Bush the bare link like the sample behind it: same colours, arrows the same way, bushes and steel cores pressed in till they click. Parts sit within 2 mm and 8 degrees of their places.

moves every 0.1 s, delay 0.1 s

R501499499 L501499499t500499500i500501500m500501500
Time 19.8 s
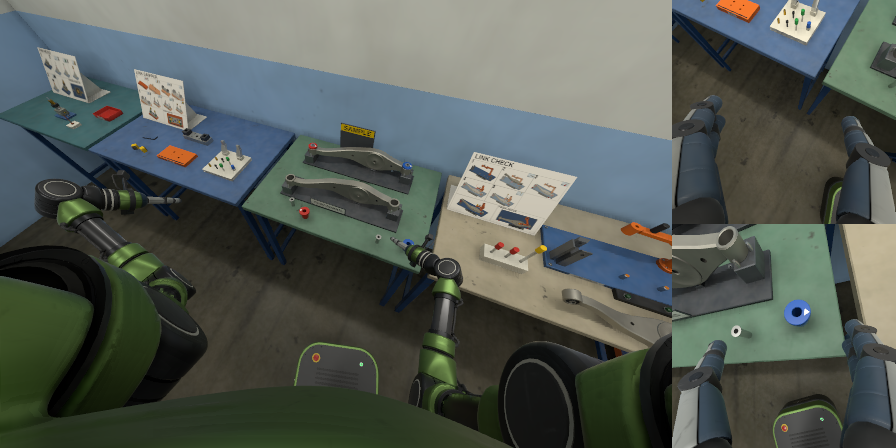C557 R574705355506577564590523464126t500425646i512574647m488574647e556657233 L342651371486577562599512508126t500575645i512426647m488426647e398635286

R501493498499500500500 L505500495499498500500t500491500i500509500m500509500
R501484497496500500500 L512503490498496500500t500488500i500512500m500512500
R500471495494500500500 L521511484496494499500t500489500i500511500m500511500
R500460494493500500500 L527520480495493499500t500489500i500511500m500511500
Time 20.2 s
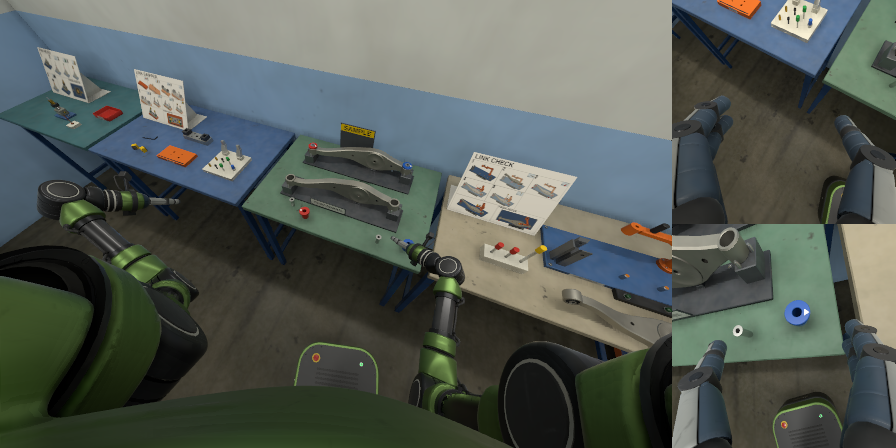C557 R574702355507578562590522463126t500425646i512574647m488574647e556657233 L344652369484578561599512510111t500565646i512436647m488436647e399636285

R500451494492501500500 L530530478495492499500t500489500i500511500m500511500
R500445493492501500500 L531538478496492499500t500489500i500511500m500511500
R500447492492501500500 L530543478496492499500t500489500i500511500m500511500
R500455491492500500500 L529545478496492499500t500490500i500510500m500510500
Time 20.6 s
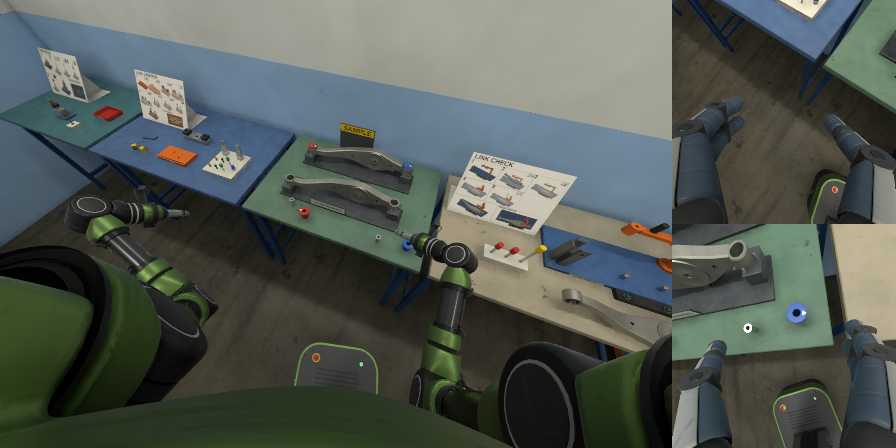C557 R574687353507583556590518461126t500425646i512574647m488574647e556658235 L352661363480581555598512518088t500553646i512448647m488448647e410645279

R500468493494500500500 L528546478496492500500t500496500i500503500m500503500
L529547479496492500500t500498500i500502500m500502500
L529546478496492500500t500497500i500503500m500503500
L529545478496492500500t500490499i500508499m500508499
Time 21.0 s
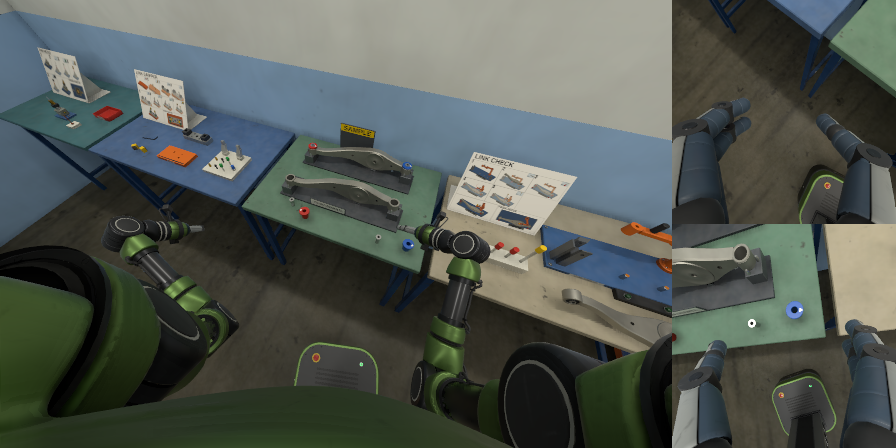C557 R574675351508587549590515460126t500425646i512574647m488574647e558658239 L362678356476584549596512527073t500545646i512455647m488455647e423652270

L528539478496492500500t500497500i500502500m500502500
L526532480496492500500t500501500
L519520485497493500500t500504500
L511510492
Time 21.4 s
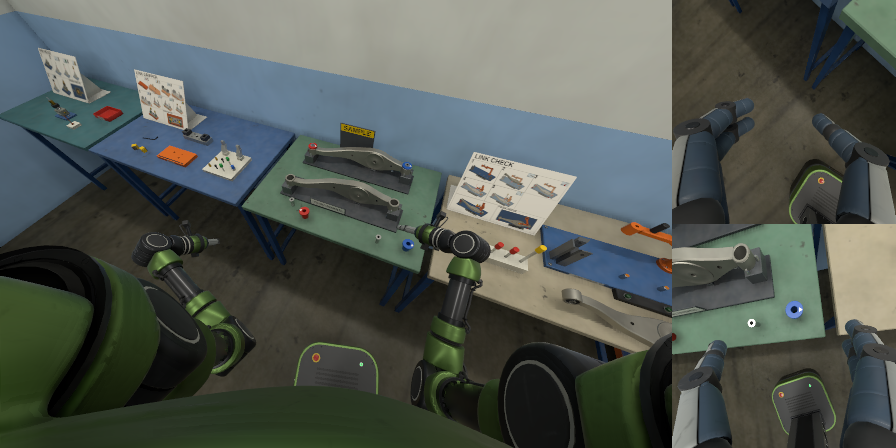C557 R573675351507587549590515460126t500425646i512574647m488574647e558658240 L372693348471586541592514537065t500541646i512459647m488459647e434656262

R500499499 L504503497
hold
hold
hold
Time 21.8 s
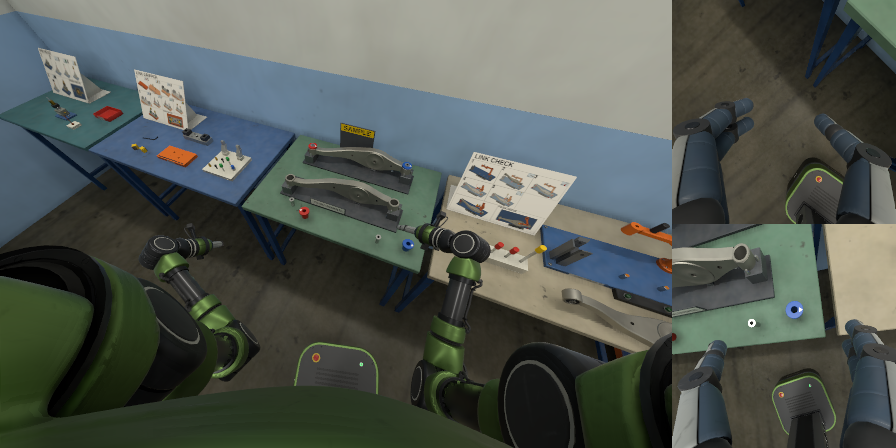C557 R573675351507587549590515460126t500425646i512574647m488574647e558658240 L374695347470587540591514539067t500543646i512459647m488459647e437657259

hold
L501499498
R501499498 L501498498
hold
R501499498
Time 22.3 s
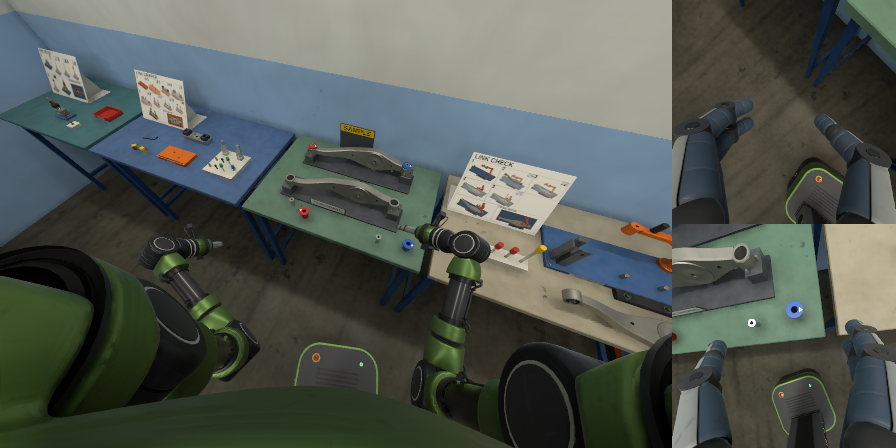C557 R573675351507587549590515460126t500425646i512574647m488574647e558658240 L374695347470587540591514539067t500543646i512459647m488459647e437657259

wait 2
B501500500
B506498497
B515495491
B525492485
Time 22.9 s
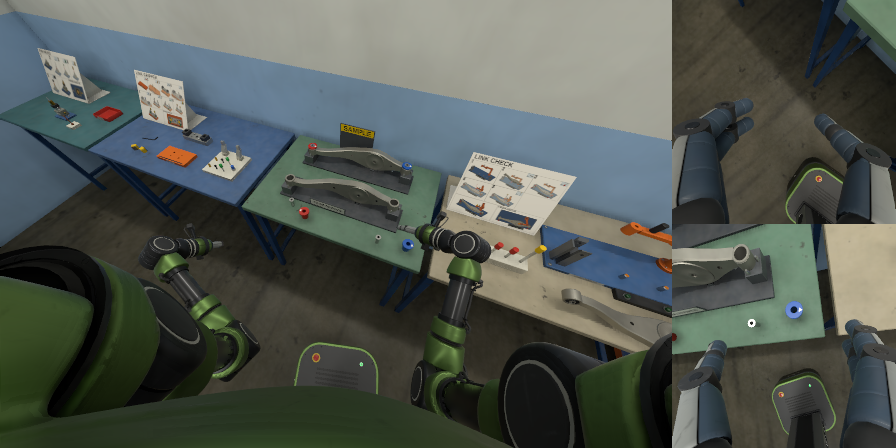C557 R574674351508587549590515460126t500425646i512574647m488574647e558658241 L374695347470587540591514539067t500543646i512458647m488458647e438657260

B534489480
B542486475
B549484471
B553483469
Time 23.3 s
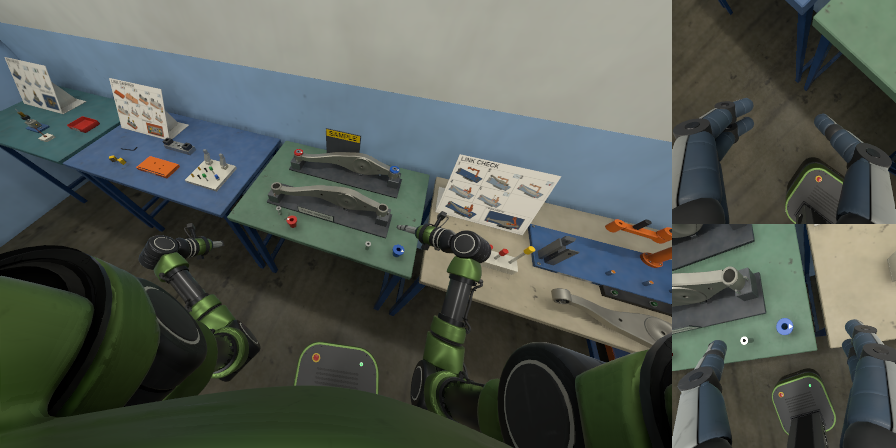C557 R574674351508587549590515460126t500425646i512574647m488574647e559658241 L375695347470587540591514539068t500543646i512458647m488458647e438657261

B555482468
B555481467
B553482468
B550483470
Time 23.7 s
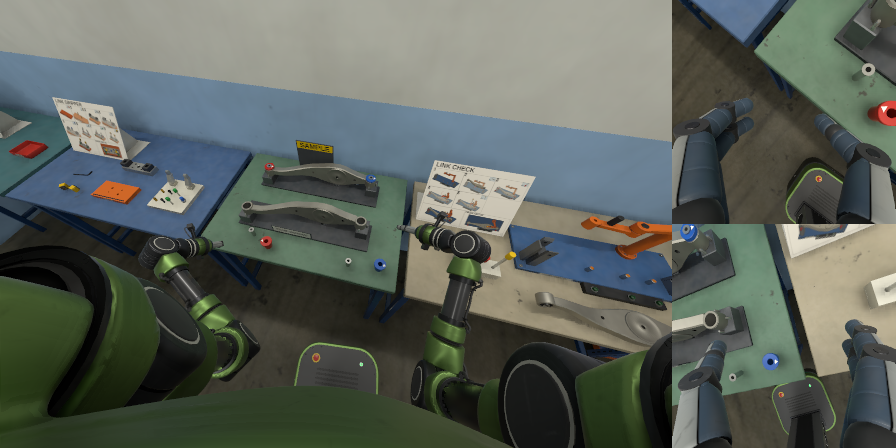C557 R574675351508587549590515460126t500425646i512574647m488574647e558658239 L374695346470587539591514539068t500543646i512458647m488458647e437657259

B545485473
B538488477
L500499497 B529491482
B520494488
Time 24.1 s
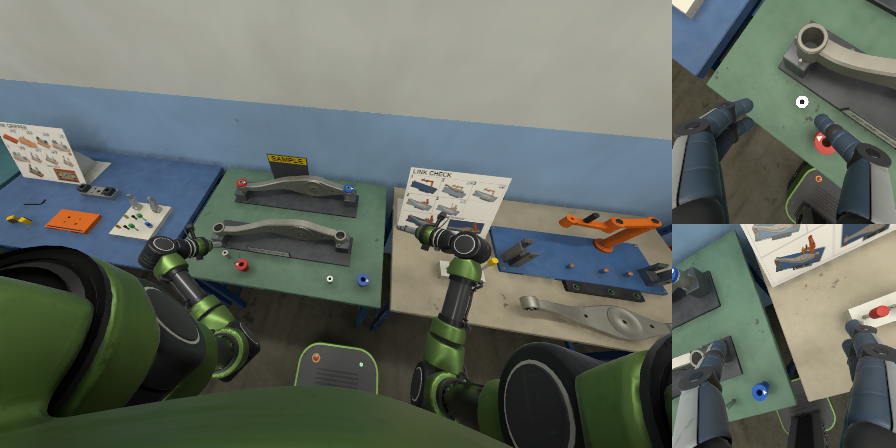C557 R573675350507587549590515460126t500425646i512574647m488574647e557657238 L374695346470587539591514539068t500543646i512458647m488458647e436657258

B511497494
hold
hold
hold
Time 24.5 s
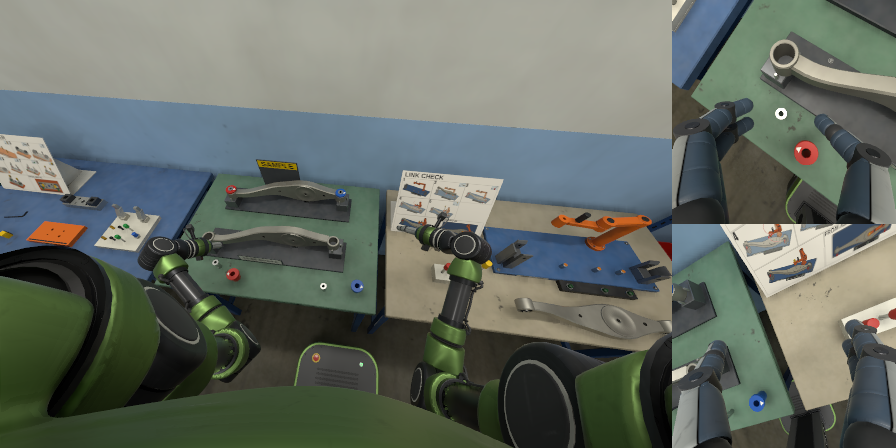C557 R573674350507587549590515460126t500425646i512574647m488574647e557658238 L374695345470587540591514539068t500543646i512458647m488458647e437657258

hold
hold
hold
hold
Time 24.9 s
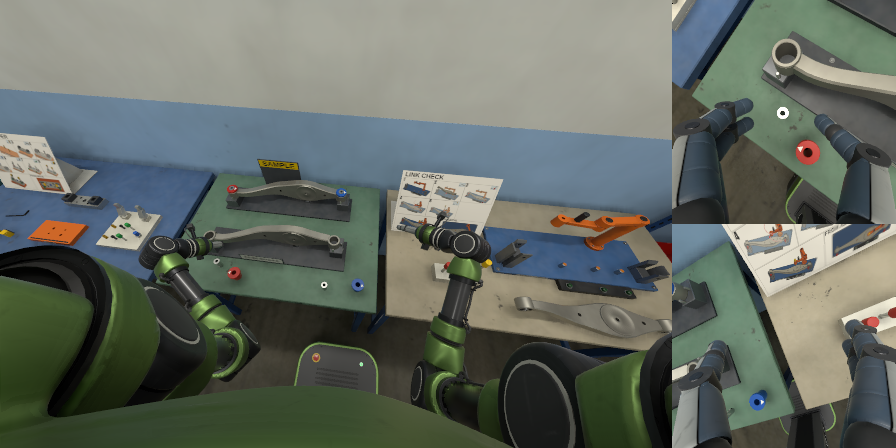C557 R574674351507587549590515460126t500425646i512574647m488574647e558658240 L374695347470587540591514539068t500543646i512458647m488458647e437657260

hold
hold
hold
hold
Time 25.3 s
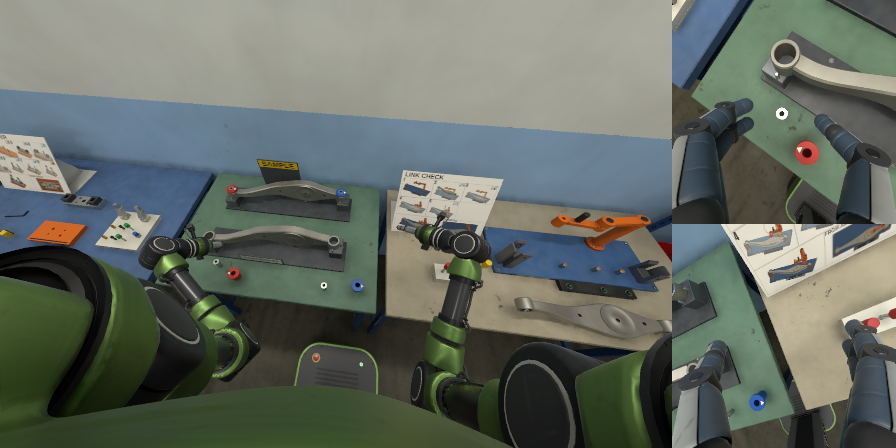C557 R573674351507587549590515460126t500425646i512574647m488574647e558658239 L374695346470587540591514539068t500543646i512458647m488458647e437657259

hold
L511505493495498495500
L521513485490496490500
L528524479486494487500
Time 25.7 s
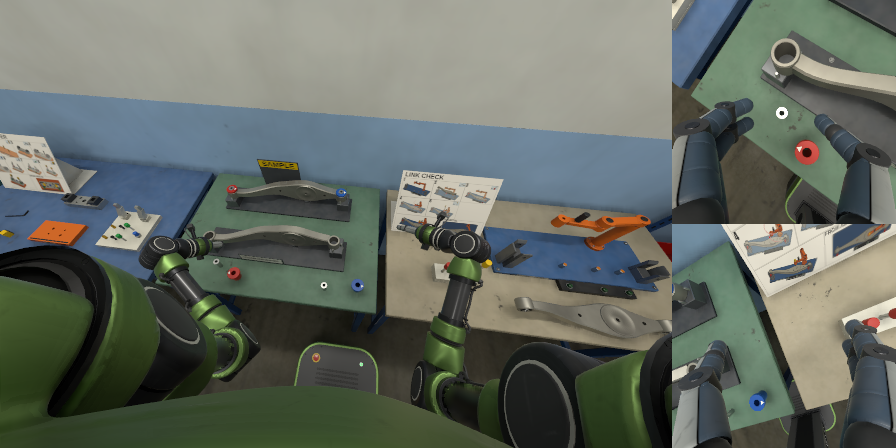C557 R574674351507587549590515460126t500425646i512574647m488574647e558658240 L374695346470587539591514539068t500543646i512458647m488458647e437657259

L530533478485494486500
L529539479484494486500
L526541482484494486500
L520538486484493486500
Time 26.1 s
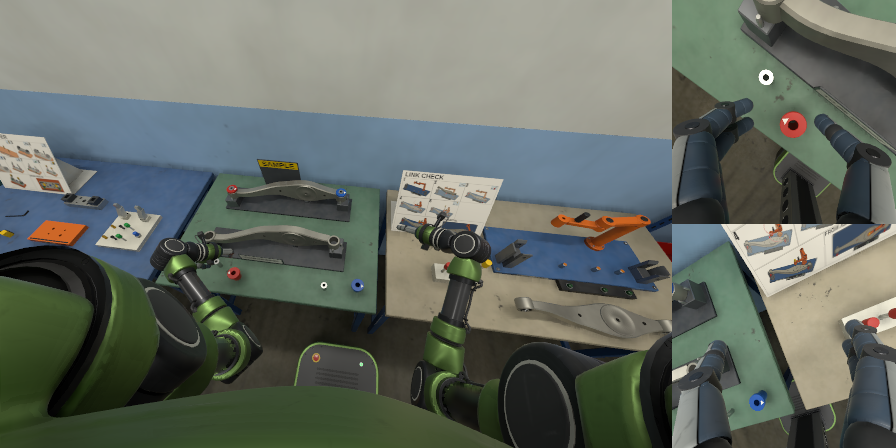C557 R573674351507587549590515460126t500425646i512574647m488574647e558658240 L385706339484597521590506544068t500543646i512458647m488458647e439657259

L514532491484493487500
L507525495489495491500
L503519497494497495500
L501511498
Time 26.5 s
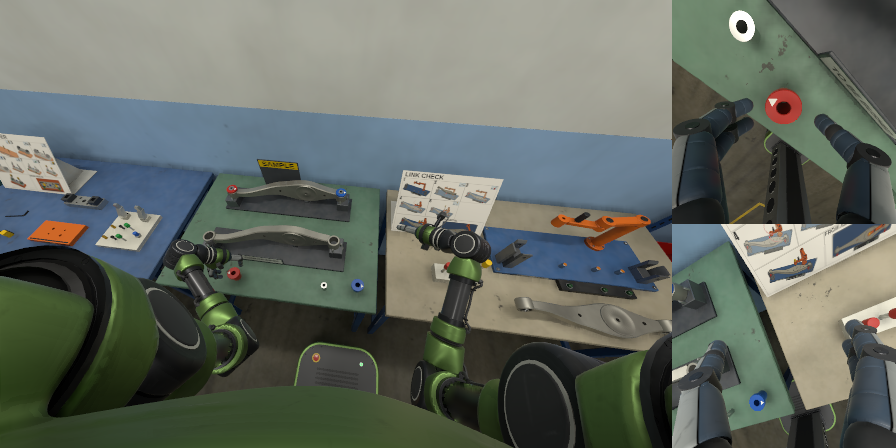C557 R574674351507587549590515460126t500425646i512574647m488574647e558658240 L391718335498600502587501550068t500543646i512458647m488458647e436656262

hold
hold
hold
hold
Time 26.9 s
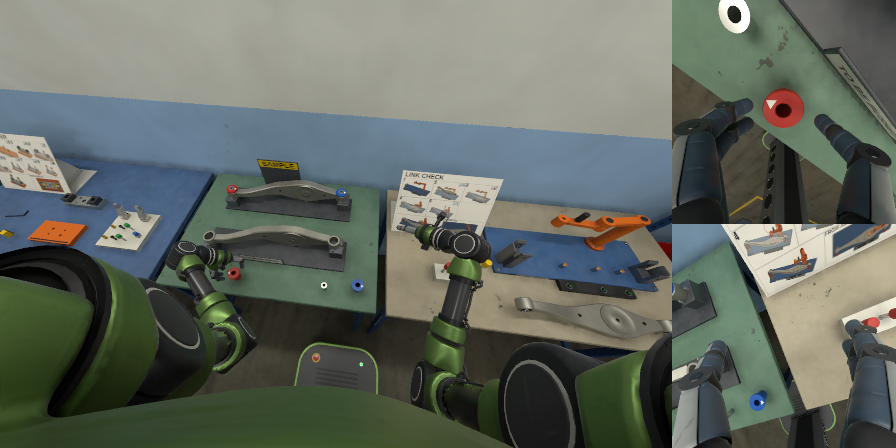C557 R574674351507587549590515460126t500425646i512574647m488574647e558658240 L391721335500600500586500551068t500543646i512458647m488458647e435656263

L500506499t500497500i500503500m500503500
L501512499t500496500
L501514499t500497500
L501511499t500497500i500502500m500502500
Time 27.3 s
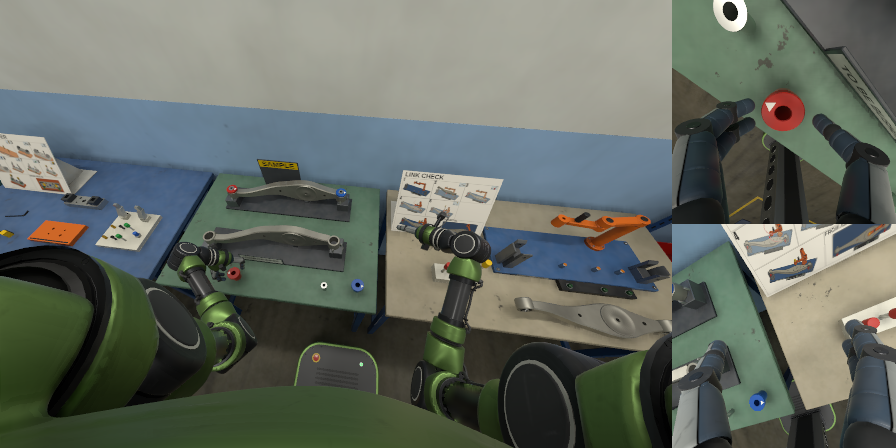C557 R574674351507587549590515460126t500425646i512574647m488574647e558658240 L391724335500600500586500551063t500540646i512461647m488461647e435656263

L500507499t500492499i500507499m500507499
Lt500493500i500507500m500507500
L500501499i500504500m500504500
Lt500493499i500506499m500506499
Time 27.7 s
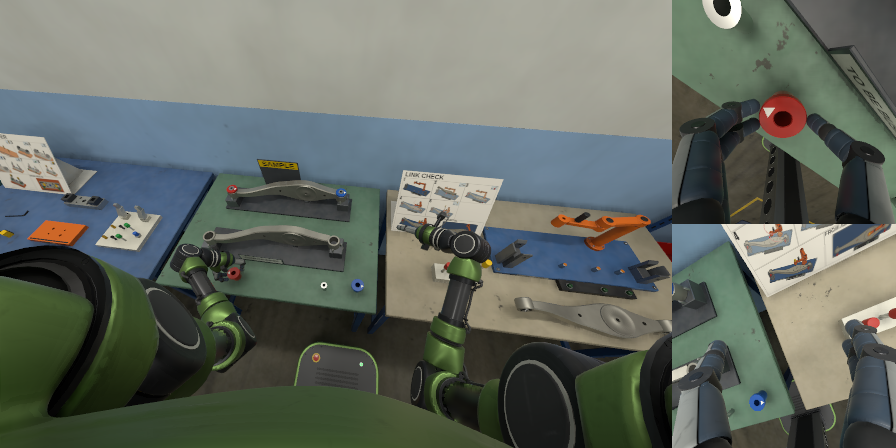C557 R574674351507587549590515460126t500425646i512574647m488574647e558658240 L391727335500600500586500551050t500534645i512467647m488467647e434656264

Lt500486497i500511498m500511498
L500498499t500483495i500513497m500513497
L500490499502501502500t500485496
L500481499505503504500t500485496i500514497m500513497
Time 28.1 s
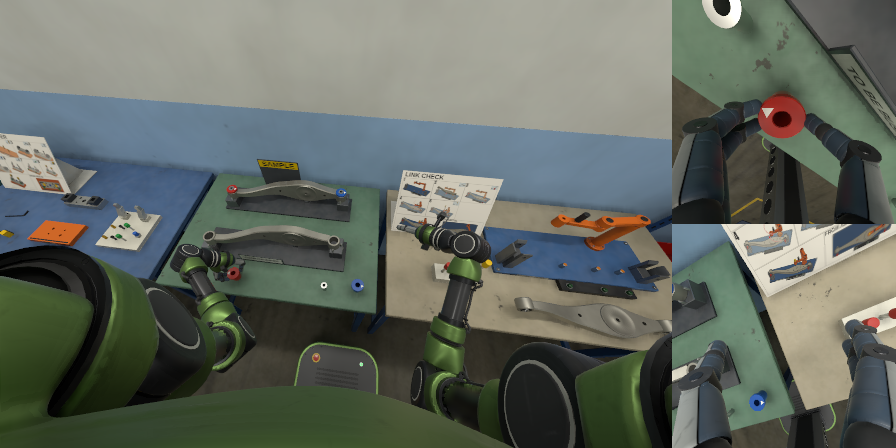C557 R574674351507587549590515460126t500425646i512574647m488574647e558658240 L391726335500600500586500551044t500530644i512468646m488469646e434656263

L499472500509504507500
L497466503513505509500
L495463506515506511500
L492461510516506512500
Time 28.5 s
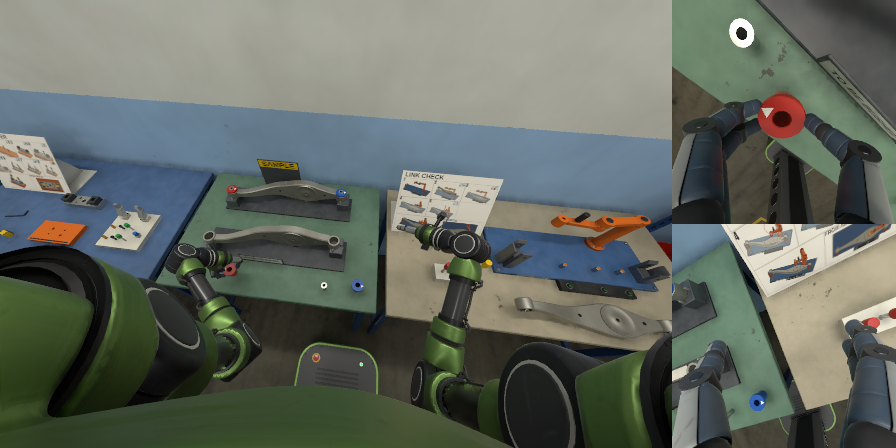C557 R574674351507587549590515460126t500425646i512574647m488574647e558658240 L390717336491599512588502547044t500530644i512469646m488469646e438657259

L489462514516506512500
L486465516516506512500
L484468519516505513500
L482471520515505513500
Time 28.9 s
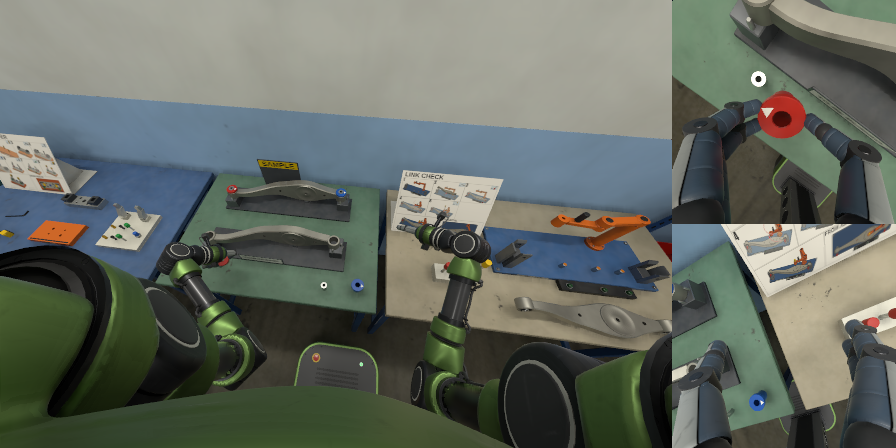C557 R573674351507587549590515460126t500425646i512574647m488574647e558658240 L386704341479593531591507541044t500530644i512469646m488469646e442657255

L481473523515505514500
L480476523512508515500
L486484516502522520500
L493492508490538527500
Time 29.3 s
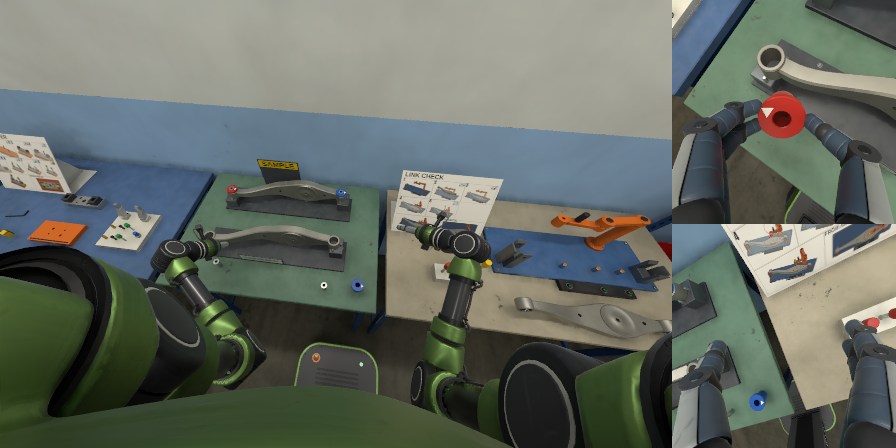C557 R573674351507587549590515460126t500425646i512574647m488574647e558658240 L379695350467582547592517535044t500530644i512469646m488469646e442657256

L498497502482549532500
L500499500478553533500
L501499499476553534500
L501498499476553534500
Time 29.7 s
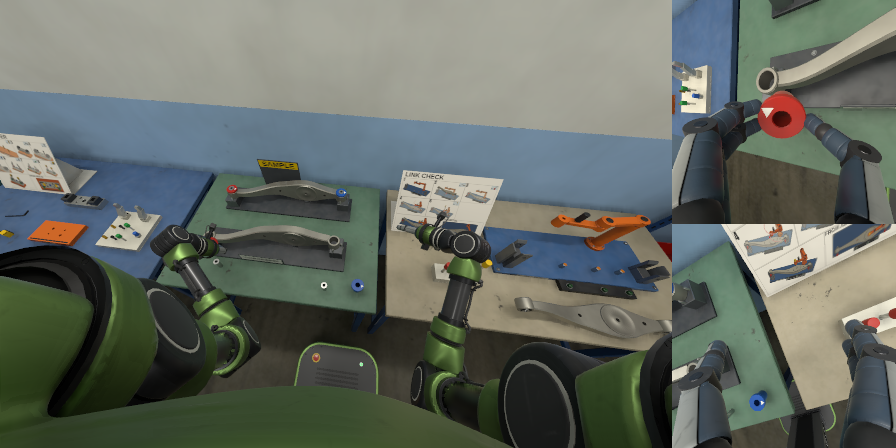C557 R574674351507587549590515460126t500425646i512574647m488574647e558658240 L377694351465579551582552476043t500530644i512469646m488469646e438656261

L501498499476554534500
L501498499476554534500
L501499499476554535500
L501499498476554535500
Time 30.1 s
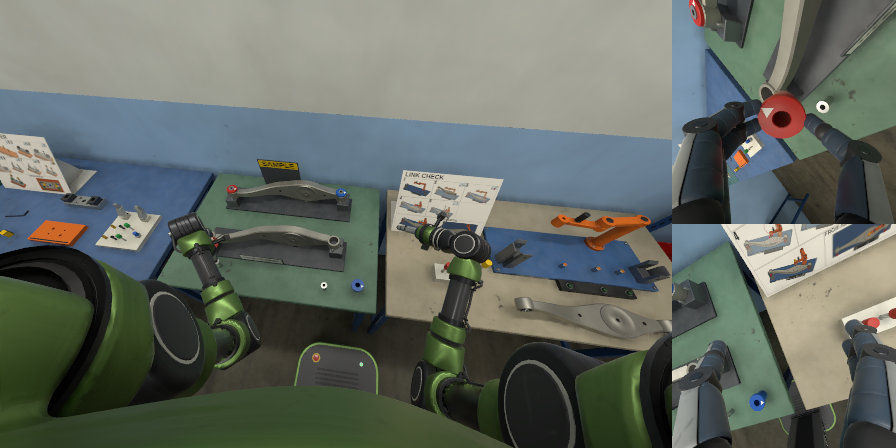C557 R573674351507587549590515460126t500425646i512574647m488574647e558658239 L377694351466579551522559423043t500530644i512469646m488469646e437656265

L501499498476554535500
L501499498477554535500
L501499499477554535500
L499498500477551533500
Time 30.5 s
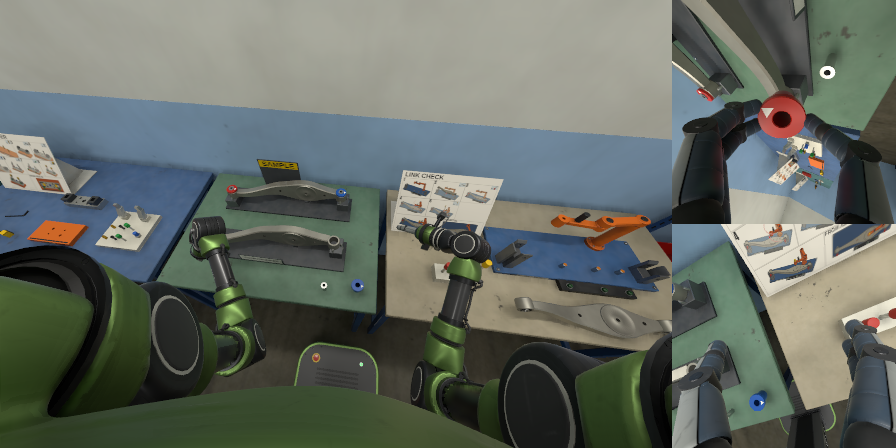C557 R573674351507587549590515460126t500425646i512574647m488574647e558658239 L377694351466579551456534417043t500530644i512469646m488469646e442657261

L492493510479538520500
L483488521481523506500
L475486530482511497500
L473488533483506493500
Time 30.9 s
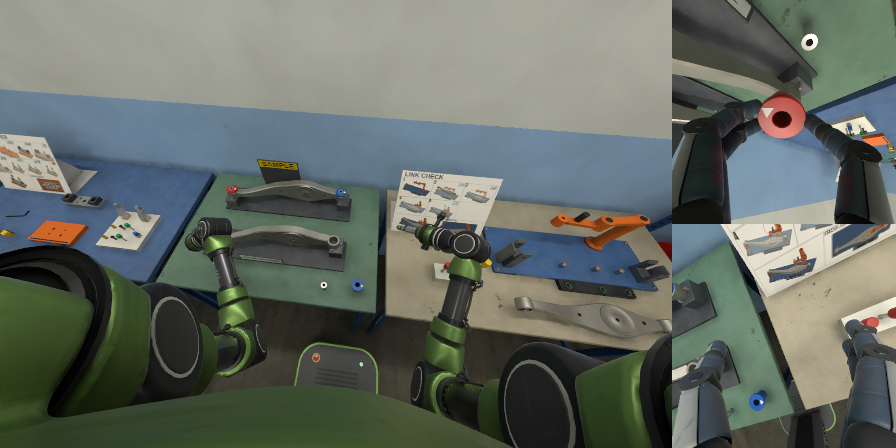C557 R573674351507587549590515460126t500425646i512574647m488574647e557658240 L374692356470585543415498447043t500530644i512469646m488469646e442657261

L472491534483505491500
L472493533483505490500
L474498531483506490500
L476503528483506490500
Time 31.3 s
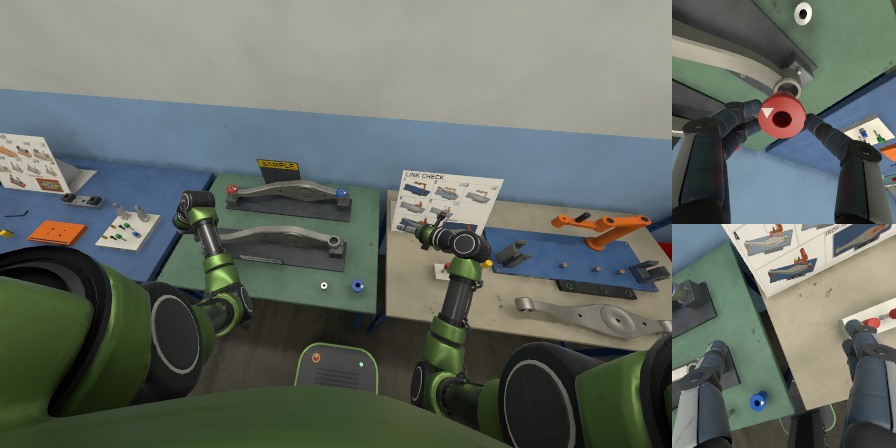C557 R574674350507587549590515460126t500425646i512574647m488574647e558658239 L364690367483595526412497453043t500530644i512469646m488469646e431650282

L481508522484505489500
L486511517484505489500
L491513510487505491500
L496512505491504493500
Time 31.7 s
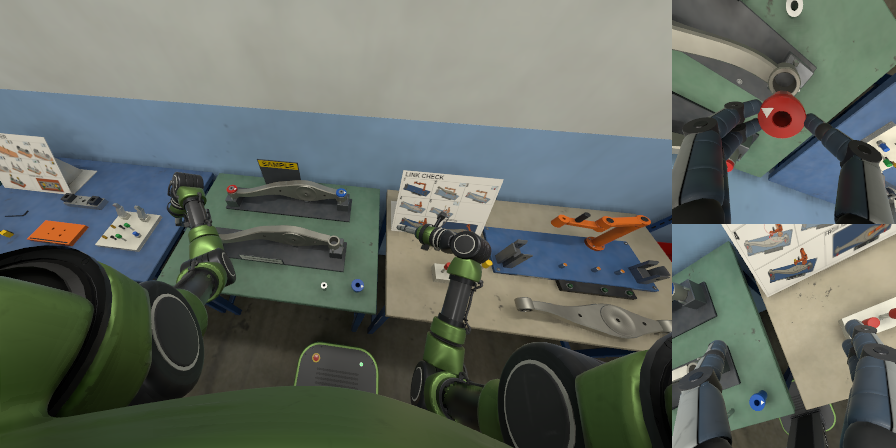C557 R574674350507587549590515460126t500425646i512574647m488574647e558658239 L358693374495599509409499459043t500530644i512469646m488469646e419638300

L499508501
L501503499498501499500
hold
hold
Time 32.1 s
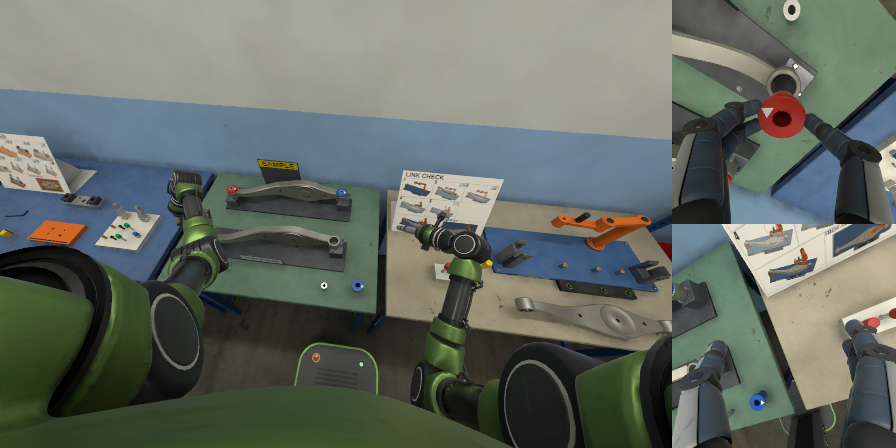C557 R574674350507587549590515460126t500425646i512574647m488574647e558658239 L357696375502600500407502462043t500530644i512469646m488469646e415631306

hold
hold
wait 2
R492495494497495498500t500504500i500496500m500496500 L503500493
R482491489495490496500t500512500i500488500m500488500 L505501489501501500500
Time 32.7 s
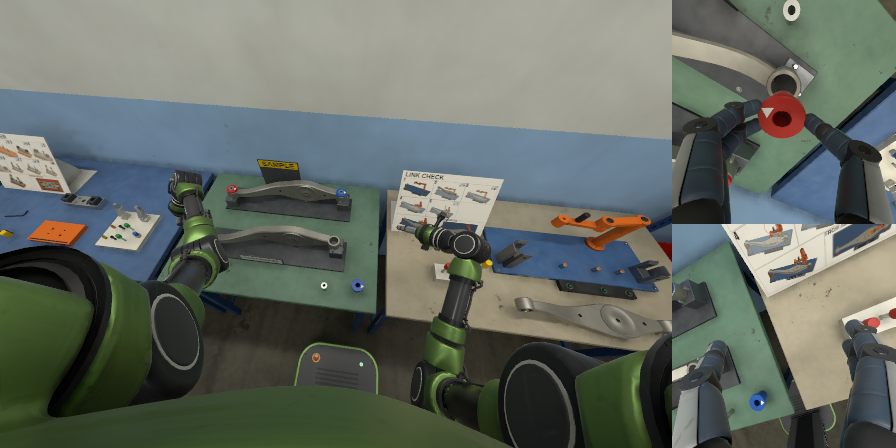C557 R574674350507587549590515460126t500425646i512574647m488574647e558658239 L357697375501600500407501463043t500530644i512469646m488469646e415631306

R468491482495486496500 L506503487
R458497476496484497500t500511499i500490499m500490499 L505504490
R451508472499483499500t500511500i500489500m500489500 L503506493
R449518471501483500500t500511500i500489500m500489500 L502507496
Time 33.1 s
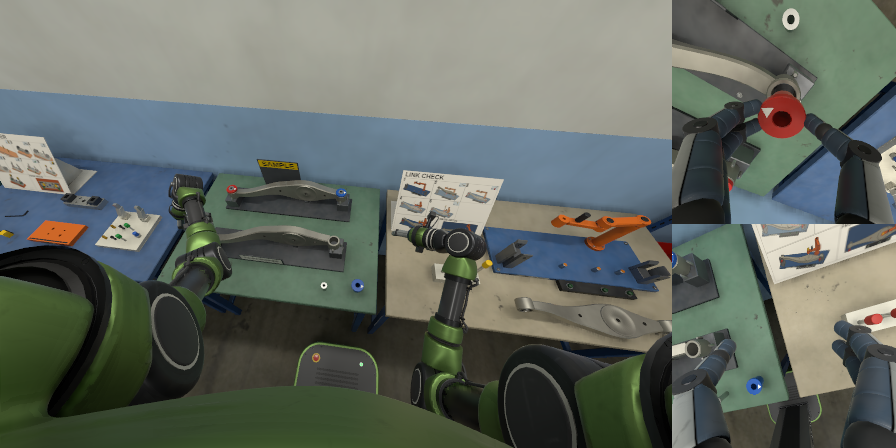C557 R566672346506589546595510470108t500436646i512562647m488562647e557658238 L359698372501600501407502463043t500530644i512469646m488469646e417635302

R450527472503483501500t500512500i500488500m500488500 L501509498
R453533473503482501500t500511500i500489500m500489500 L501510499
R456538474501483500500t500502500i500498500m500498500 L501513499
R459542476499483499500t500508500i500494500m500494500 L501516499
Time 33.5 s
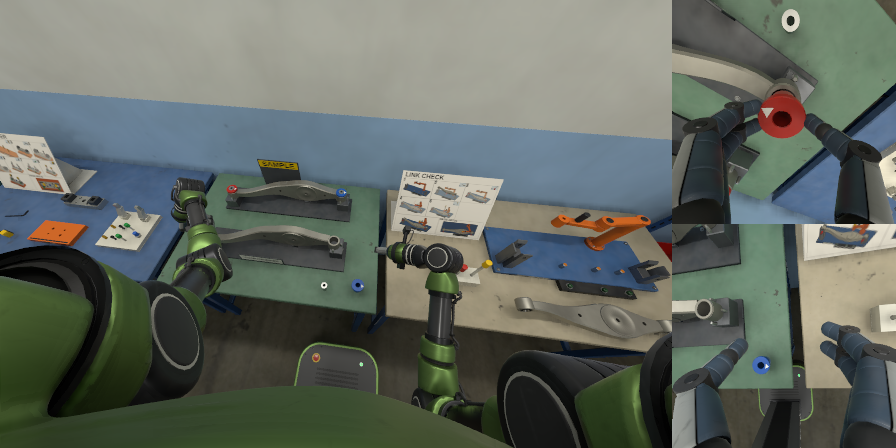C557 R546680336496588547599509493077t500452646i512547647m488547647e556657226 L359701372502600501407502463043t500530644i512469646m488469646e417635303

R461545479494484497500t500501500i500499500m500499500 L501517499
R464547481489484494500t500507500i500494500m500494500 L501516499t500489498i500511498m500510498
R469547484485485493500t500501500i500498500m500498500 L501511499t500496500i500504500m500503500
R474545487483486492500t500506499i500495499m500495499 L501506500t500501500i500499500m500499500
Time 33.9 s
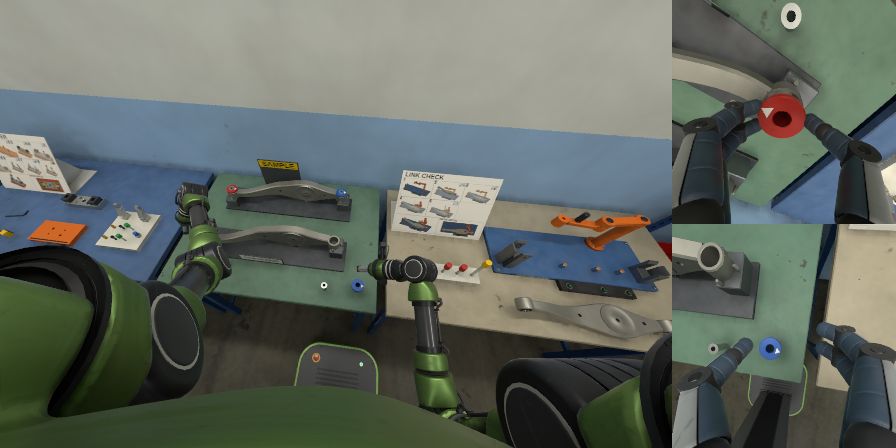C557 R533694329490590543599506510070t500456646i512544647m488544647e558656222 L359707372502600501407502463043t500530644i512469646m488469646e417634304

R480542490482487492500t500499500i500501500m500501500 Lt500502500i500498500m500498500
R484538492481487493500t500498500i500501500m500501500 Lt500503500i500497500m500497500
R489531495480488494500 Lt500504500i500496500m500496500
R493525497481489494500 L501498498t500507500i500494500m500494500
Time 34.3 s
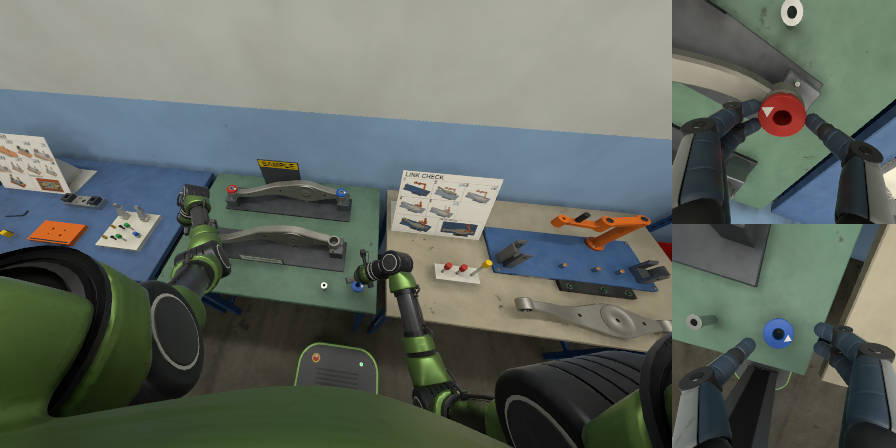C557 R524712324495598520596499528065t500459646i512541647m488541647e558657233 L359709372501600501407502463049t500532645i512466646m488467646e416634304

R497520498486491496500 L501493498i500496500
R499517498492493498500 L500489497
R500511498 L490489494
L482493491
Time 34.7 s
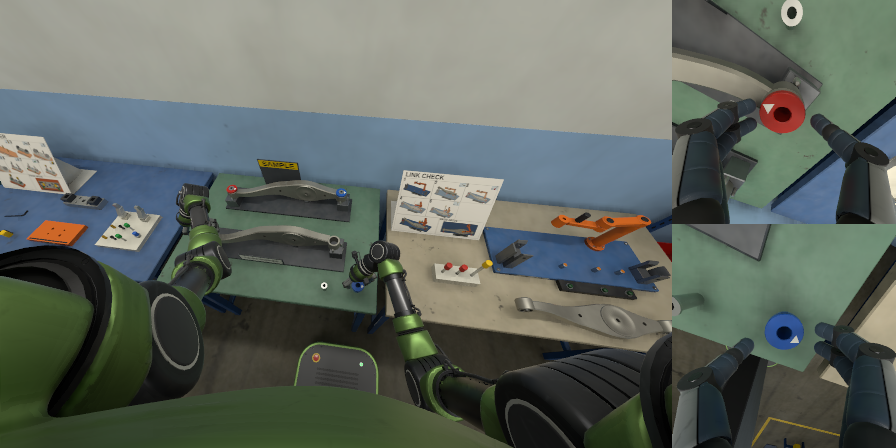C557 R522720323500600501592500539067t500457646i512542647m488542647e556657244 L359708371501600501407502463060t500539645i512462646m488462646e417634303

L483499492
R500499499500500500500 L490505495
L498509497
L500510498
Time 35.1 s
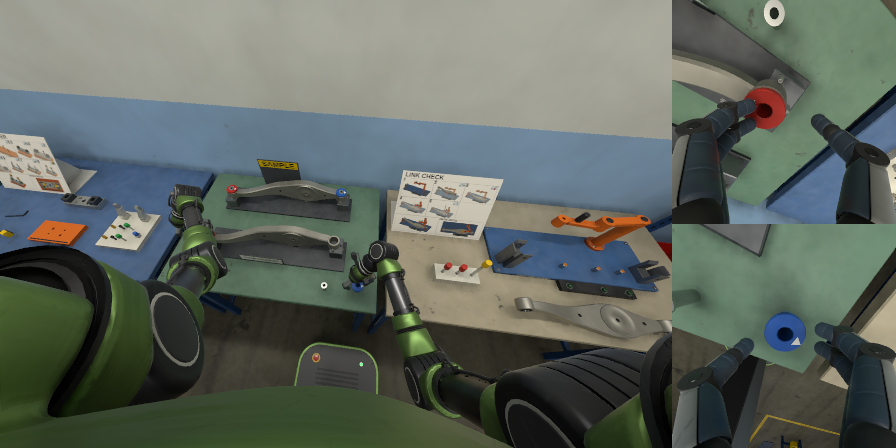C557 R522721323500600500592500540067t500457646i512542647m488542647e556657245 L354707370502600501407502463061t500539645i512461646m488461646e414633303

R501500500 L501510498t500501501
L501510498i500501501m500500501
L501510498499500501500
hold
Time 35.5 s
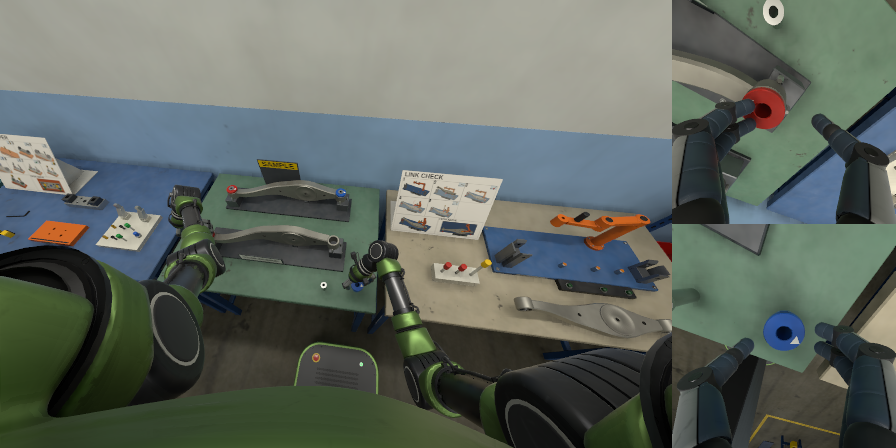C557 R521721323500600500592500540067t500457646i512542647m488542647e554657247 L353707371503600502407503464062t500540645i512461646m488461646e412632305

Li500501502
Lm500499502
L501509498
R499500501 Li500501502
R498500502
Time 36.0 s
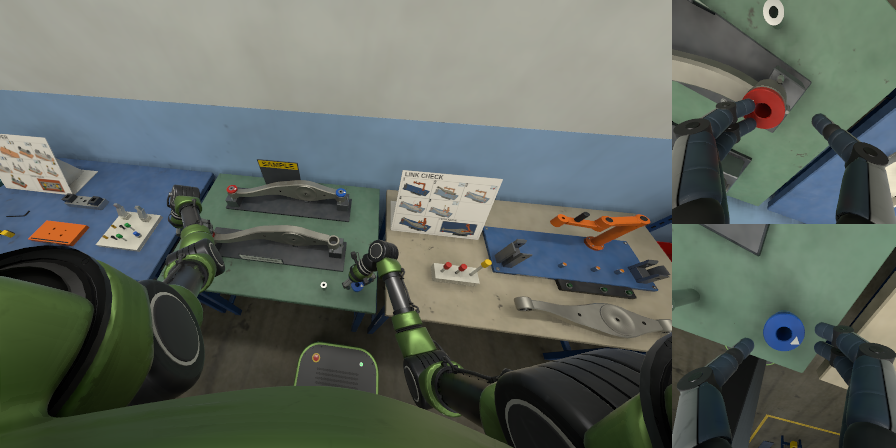C557 R521721324500600500592500540067t500457646i512542647m488542647e554657247 L353707371503600502407504464062t500540646i512461646m488462646e412632305

hold
L501510498
Lm500498502
hold
Lm500498501
R499503500t500502500i500498500m500498500 L501507498
R499508499t500508499i500494500m500494500 L501500498
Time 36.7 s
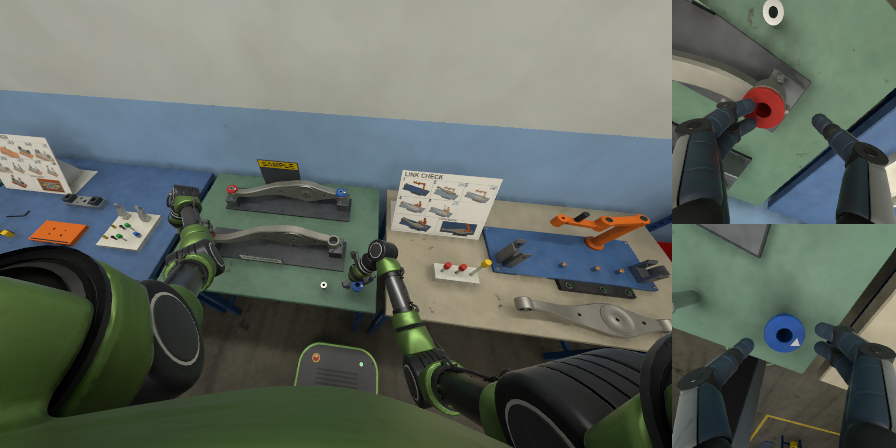C557 R521721324500600500592500540067t500457646i512542647m488542647e554657247 L353707371504600502407504464062t500540646i512460647m488461647e412632305

R499512499499501500500t500501500i500499500m500499500 L501492498i500502502
R500512499t500506500i500495500m500495500 L502483498500500503500i500502501
R501509498t500503500 L504477495504500505500i500501500
R502505497t500511500i500488500m500488500 L509475488509500509500i500500499m500501499
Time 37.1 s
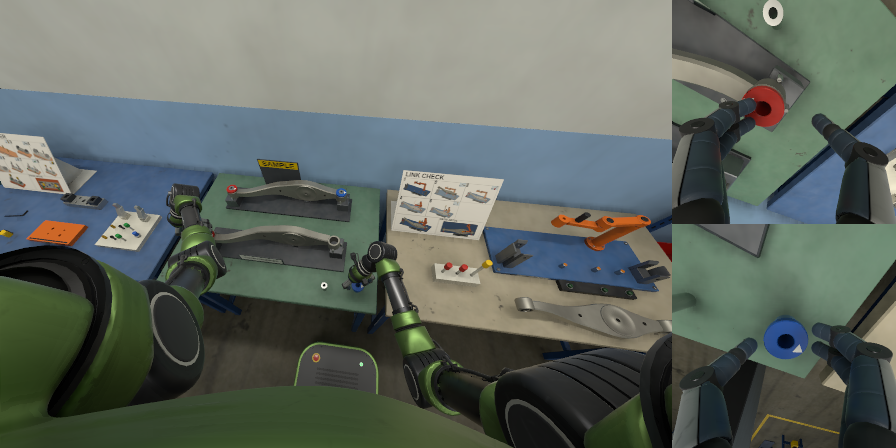C557 R521724323500600499592500539060t500461645i512538647m488538647e555657246 L354706370503600501407503464062t500540646i512461648m488460648e414634303

Rt500504500i500497500m500497500 L515476481514500512500i500499499
R501501498t500511498i500492499m500492499 L519478475516500513500i500499499
Rt500516495i500489497m500488497 L521480473517500513500
Ri500488497m500487497 L521484473517499513500
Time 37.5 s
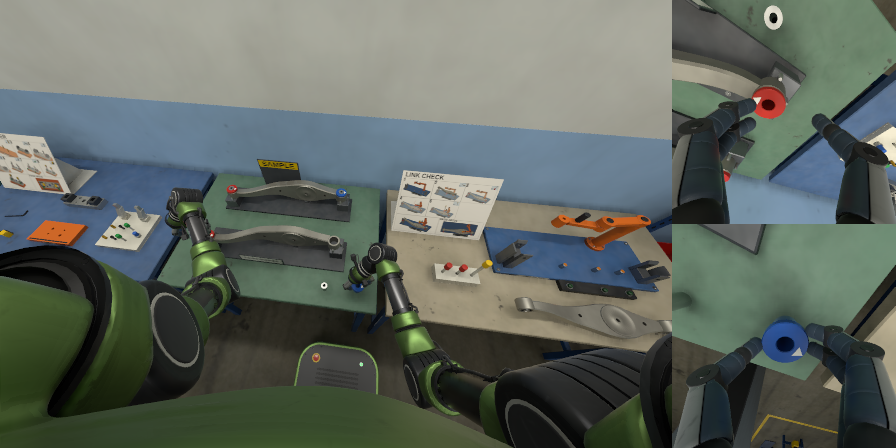C557 R522726323500600499592501539046t500469645i512531647m488532647e555657246 L357697365490598515407496464062t500540646i512462647m488461647e424646289

R500494501502499500500t500515496i500487497m500485497 L519488475517499514500
R499483502505498501500 L517492478517500514500
R495470509509496503500i500487497 L514494483514500511500
R490461518514495505500
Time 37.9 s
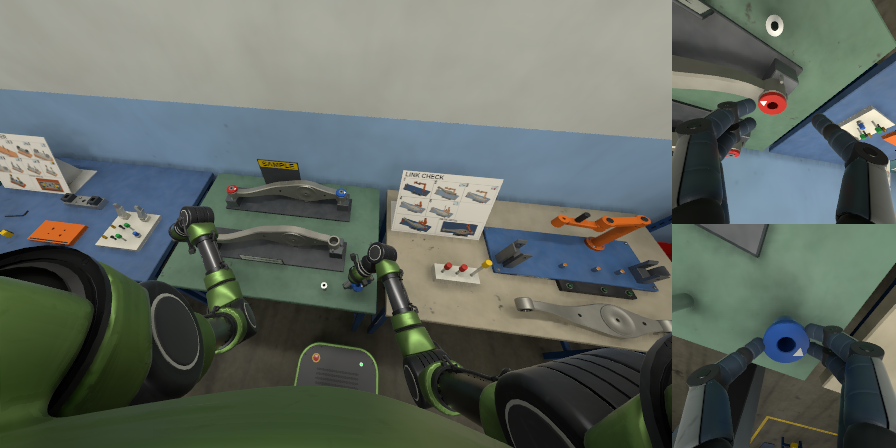C557 R521725323500600500592500540043t500471644i512531646m488531646e555657246 L362693358476592532408489462062t500540646i512461647m488461647e436655270

R485457528517495507500
R481458536519495507500 L501500499501500501500
R478460542516495506500
R476462545510495503500
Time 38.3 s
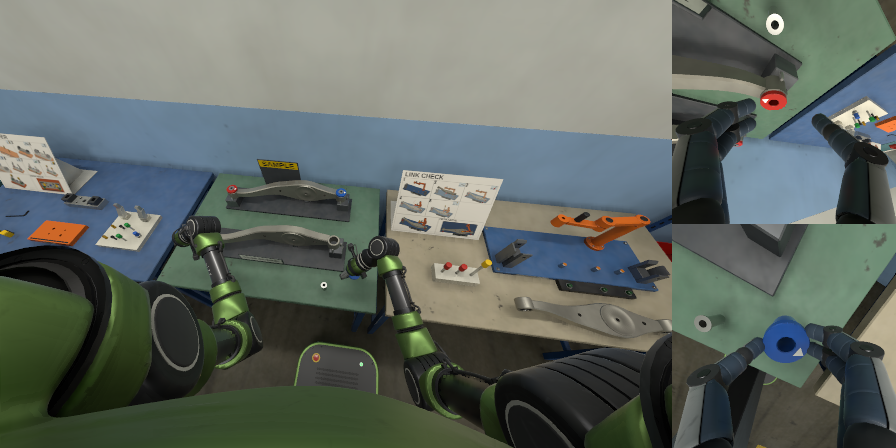C557 R516711333492598519589498545043t500471644i512531646m488531646e555657246 L365691356469586540409486461062t500540646i512461647m488461647e439656265

R475465546501495500500
R473468548493495496500
R474473549487495493500
R474479547483494491500
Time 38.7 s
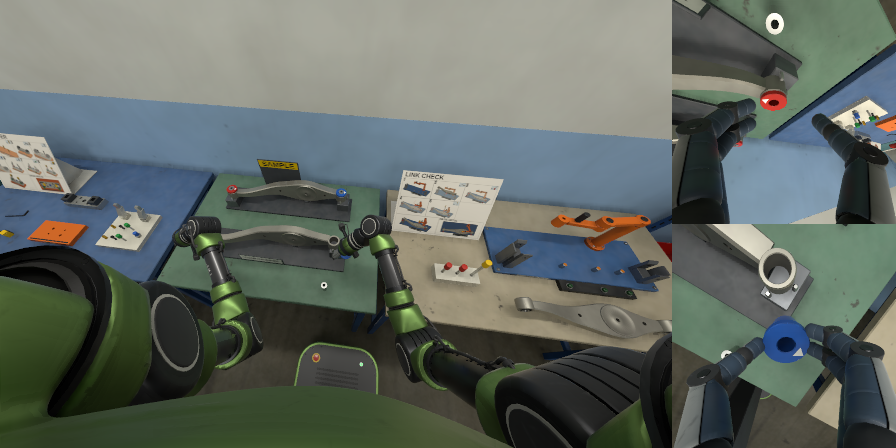C557 R507699349489597524586497550043t500471644i512531646m488531646e550654262 L365692355469586540409486461062t500540646i512461647m488461647e439656264

R480490538484495491500
R486501525487496493500
R494507512491497495500
R498505504 L501498497
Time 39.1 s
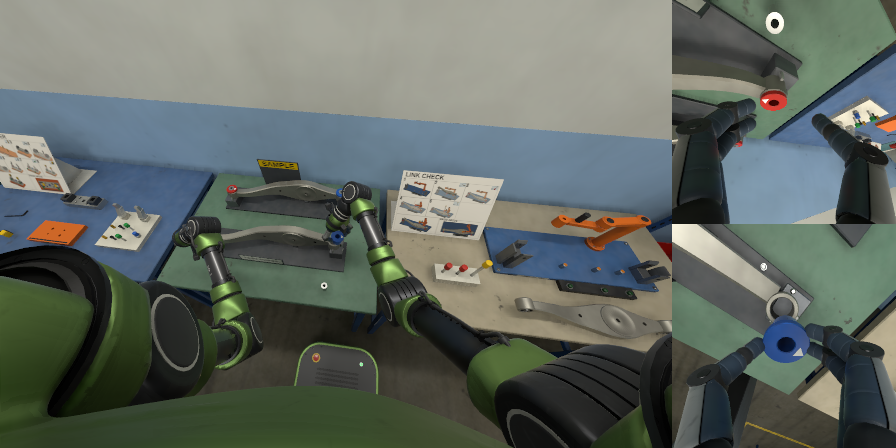C557 R500695362499600505583498556043t500471644i512531646m488531646e541641287 L365692355469586540409486461062t500540646i512461647m488461647e440656263

hold
R501500498
hold
hold
